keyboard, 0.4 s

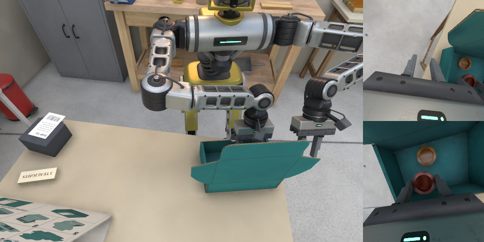R 220 606 381, 1 97 -25, -100 -1 -6, 56. L 391 570 351, 2 88 -47, -100 -1 -5, 34. Base. Camera 681, -1 76 65, 100 1 0

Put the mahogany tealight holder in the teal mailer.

R> f46 w1 z14
